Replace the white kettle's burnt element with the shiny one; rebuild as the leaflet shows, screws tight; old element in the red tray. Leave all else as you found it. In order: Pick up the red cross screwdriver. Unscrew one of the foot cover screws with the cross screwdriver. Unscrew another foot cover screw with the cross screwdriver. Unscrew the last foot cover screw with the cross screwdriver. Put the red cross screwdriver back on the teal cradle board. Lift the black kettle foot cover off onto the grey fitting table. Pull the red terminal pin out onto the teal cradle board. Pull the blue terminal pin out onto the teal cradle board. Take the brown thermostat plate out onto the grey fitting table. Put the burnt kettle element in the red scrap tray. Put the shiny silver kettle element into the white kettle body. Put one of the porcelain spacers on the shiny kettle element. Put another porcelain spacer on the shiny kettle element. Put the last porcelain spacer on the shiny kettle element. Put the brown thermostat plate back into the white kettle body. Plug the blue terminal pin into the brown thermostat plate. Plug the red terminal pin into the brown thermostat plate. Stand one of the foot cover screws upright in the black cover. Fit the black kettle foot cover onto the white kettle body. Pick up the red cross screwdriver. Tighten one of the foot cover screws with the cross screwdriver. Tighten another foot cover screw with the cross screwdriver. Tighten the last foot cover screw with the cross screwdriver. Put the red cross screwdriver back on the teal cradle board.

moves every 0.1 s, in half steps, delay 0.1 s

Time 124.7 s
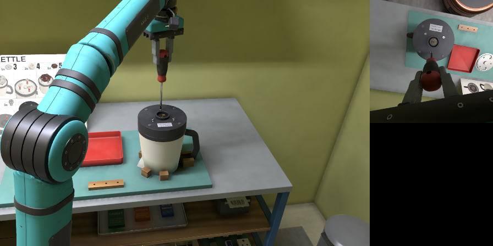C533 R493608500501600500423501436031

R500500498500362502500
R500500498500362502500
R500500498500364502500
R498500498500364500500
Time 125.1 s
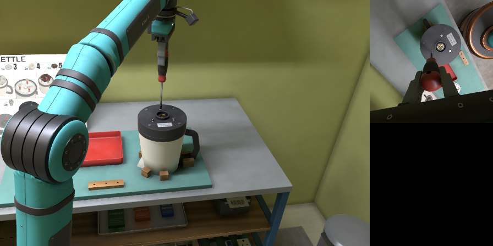C533 R493608500500600501504501400031

R498500500498392500500
R498500498498434500500
hold
hold
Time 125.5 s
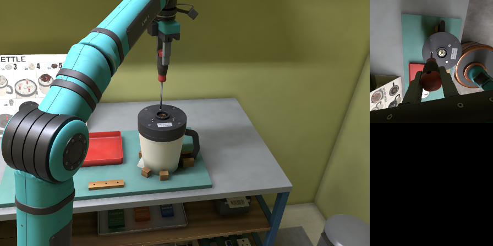C533 R493608500500600500549500413031

hold
hold
R498490496
R498482496500506500500
R498480496500544500500
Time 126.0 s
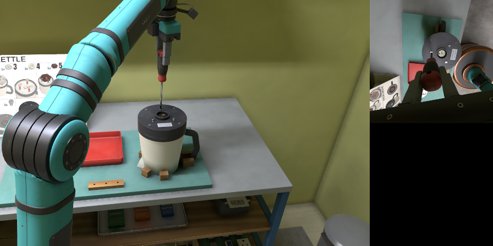C533 R493607500500600500550500413031

R498488496500588500500
R498496496500620500500
R498498496502632500500
R499496494502634500500
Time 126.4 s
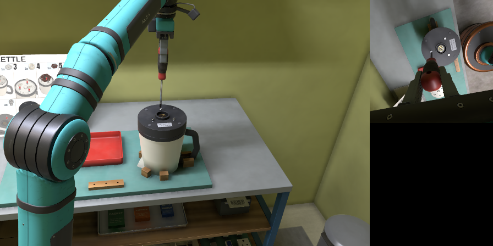C533 R493606500500600500491500400031

R499496494502636500500
R498496496500636500500
R498496496500636500500
R498496496500636500500
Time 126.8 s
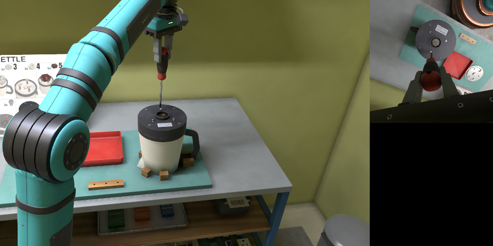C533 R493606500500600500421500438031

R498496496502636498500
R496498496502636498500
R496498498500634500500
R496496498500634500500
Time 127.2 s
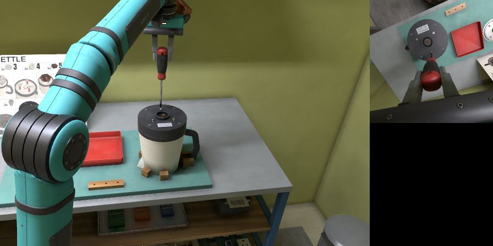C533 R492606499500600501401500515031

R498496498500636500500
R498496498500636500500
R498496498500636500500
R500496498500636500500
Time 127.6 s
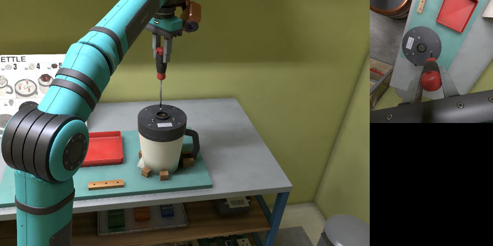C533 R492606500500600500435500576031

R500498500500636500500
R500498500500636500500
R500498500500636500500
R500496498500636500500
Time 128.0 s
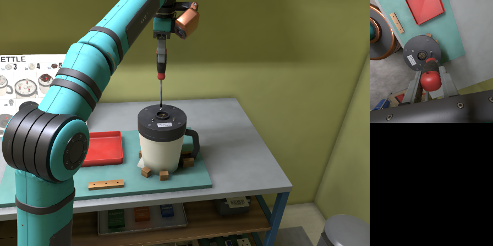C533 R492606500501600500511500599031

R500496498500634502500
R500496498500634502500
R500498498500632502500
R500504496500600500500
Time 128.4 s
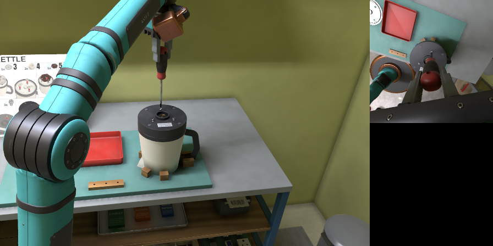C533 R492606500500600500580500561031

R500512496500552500500
R500512496500484500500
R498506496500424500500
R498502496500386500500
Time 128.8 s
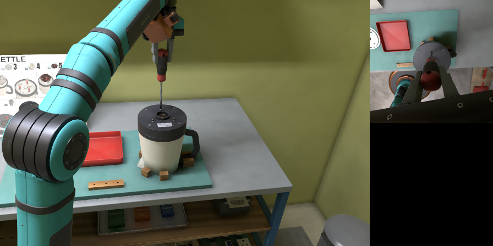C533 R493608500500600500588500548031

R498500496500370500500
R498500496500364500500
R498500496500362500500
R496500496500362500500
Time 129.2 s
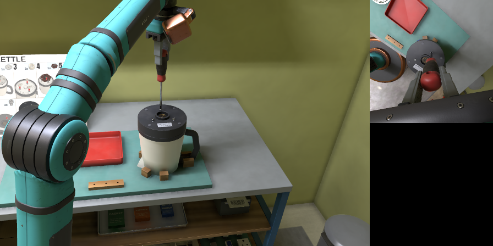C533 R492608500500600500528500596031

R498500496500364500500
R499500494500364500500
R499500494502362500500
R499500494502362500500
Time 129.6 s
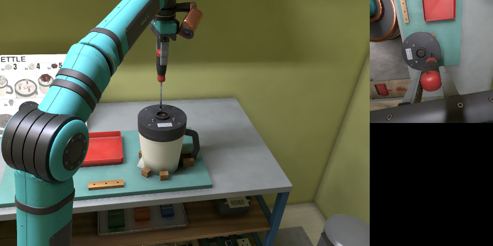C533 R492608500500600500459500591031

R500500496500362500500
R500500496500364500500
R500500496500364502500
R500500496500364502500
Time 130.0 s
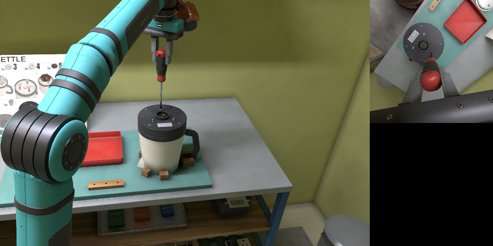C533 R492608500501600500405501532031

R500500496500362502500
R500500496500362502500
R500500496500362502500
R500500496500362502500
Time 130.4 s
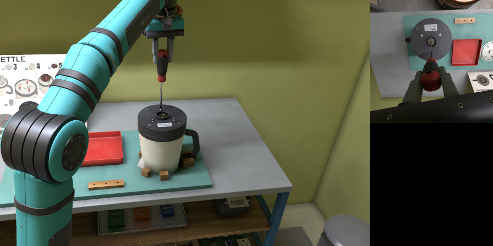C533 R493608500501600500412501453031

R500500498500364502500
R500500498500364500500
R500500498500364500500
R500500498500362500500
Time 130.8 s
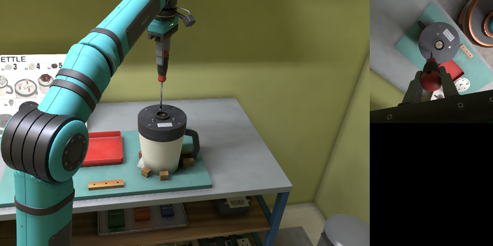C533 R493608500501600500484501401031

R500500498500362500500
R498494500498390500500
R498484498498436500500
R498480498500502500500
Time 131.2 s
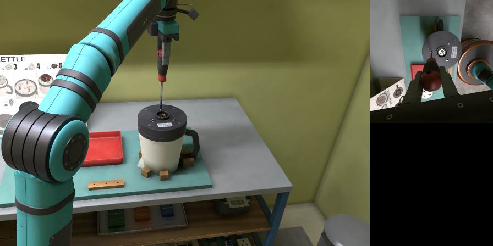C533 R493607500500600500545500411031

R499484494500564500500
R501492494500608500500
R500498496500628500500
R498498496502634500500
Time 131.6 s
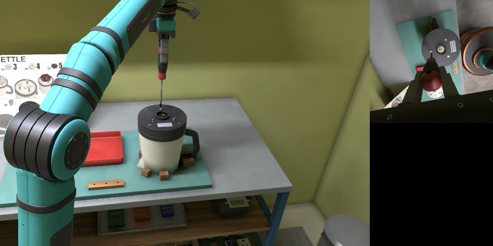C533 R493605500500600500510500400031

R498496496502636500500
R497496494502636500500
R498496496502636500500
R498498496500636500500
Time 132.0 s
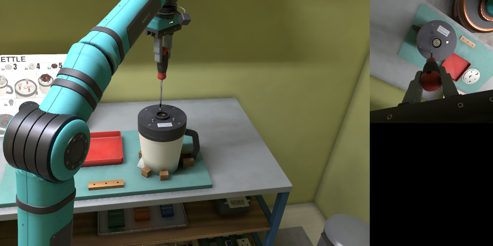C533 R493606500500600500427500432031

R498496496500636500500
R496496496500636500500
R496496496500634498500
R496496498500634498500
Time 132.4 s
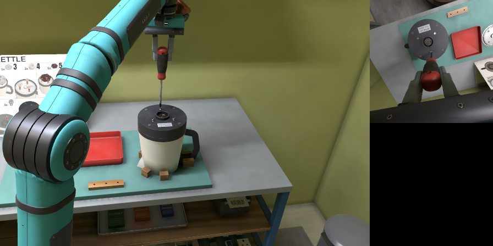C533 R493606499500600500400500497031

R498498498500636500500
R498498498500636500500
R498496498500636500500
R498496498500636500500
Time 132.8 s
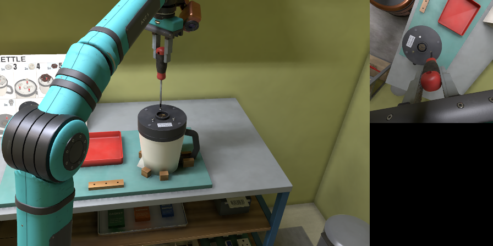C533 R492606500500600500429500570031

R498496500500636500500
R500498500500636500500
R500496500500636500500
R500496498500636500500
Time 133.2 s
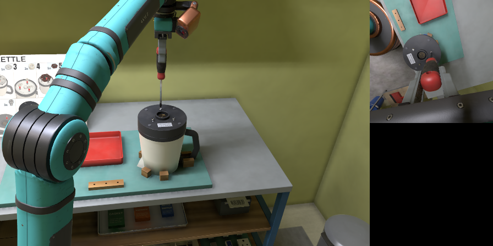C533 R492606500500600500503500600031

R500496498500636500500
R500502498500634502500
R502510498500634502500
R502514498500614502500
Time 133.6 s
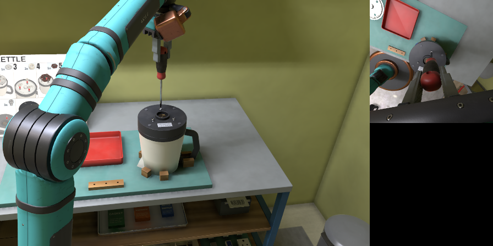C533 R492606500500600500581500559031

R500510496500574500500
hold
hold
hold
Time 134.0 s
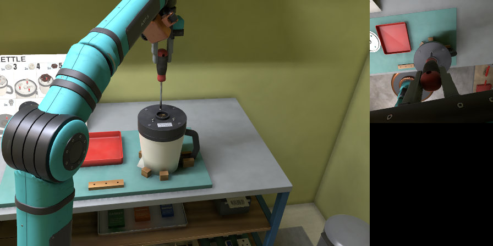C533 R492608500500600500595500530031

R500500498
R500500498500494500500
R498500496500458500500
R498500496500414500500
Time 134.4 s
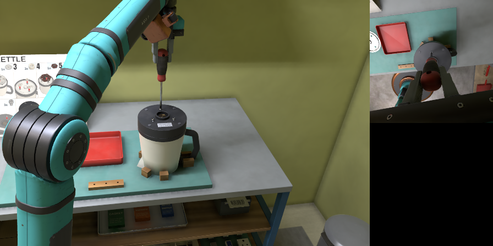C533 R493608500500600500595500532031

R498500496500380500500
R498500496500366500500
R498500496500362500500
R496500496500362500500
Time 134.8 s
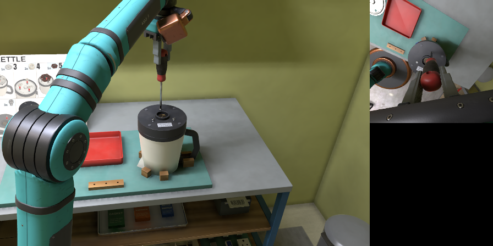C533 R492607500500600500554500584031

R496500496500362500500
R499500494500362500500
R499500494500362500500
R501500494500362500500
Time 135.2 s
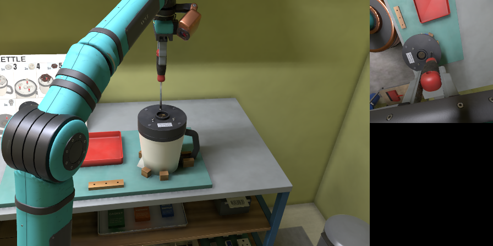C533 R492607500500600500466500594031

R501500494500362500500
R500500496500362500500
R500500496500362502500
R500500496500362500500
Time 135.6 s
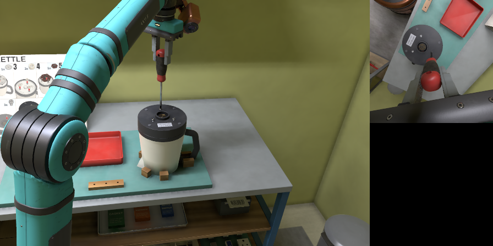C533 R492607500501600500408501540031

R500500496500360502500
R500500496500360502500
R500500496500362502500
R500500496500362502500
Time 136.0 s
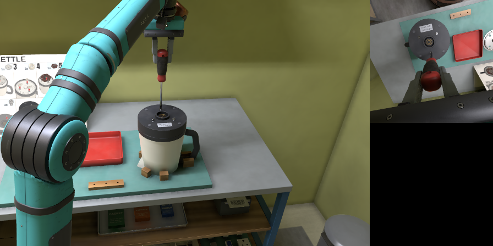C533 R493607500501600500405501470031

R500500496500362502500
R500500498500362502500
R500500498500362502500
R500500498500362500500
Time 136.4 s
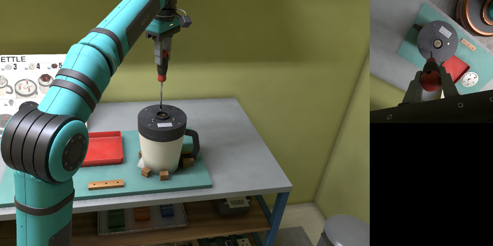C533 R493607500500600500466500406031

R500500498500360500500
R498500498500362500500
R500492498498394500500
R498484498498440500500
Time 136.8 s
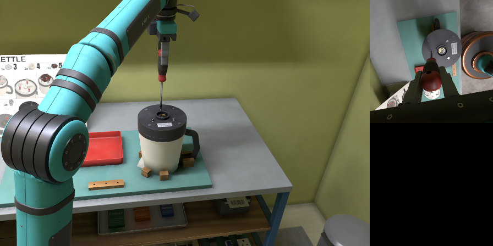C533 R493607500500600501541500409031

R498480498500508500500
R498486496500570500500
R500494496500612500500
R501498494500630500500
